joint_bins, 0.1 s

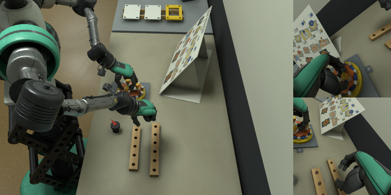R joints -3 109 -29 133 40 -21 56, 359 -299 129, 3 1 -100, 94 35 3, 30, tips 15 24 124, 23 69 125, 6 70 125, -10 40 66, -22 39 60. L joints 64 25 -98 118 20 -81 87, 356 -51 79, 3 -1 -100, -97 23 -3, 22, tips 15 -28 124, 24 -65 125, 6 -65 125, -10 -40 66, -21 -39 59. Torso joints 362. Base. Camera 141 -1041 1051, 21 67 -72, 95 -30 0

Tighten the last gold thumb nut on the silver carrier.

128 128 128 128 128 128 128 79 128 128 128 128 128 128 128 128 128 128 128 128 128 128 128 117 112 138 114 127 96 154 46 128 128 128 128 129 128 128 129 128 128 128 128 128 128 128 128 128 128 128
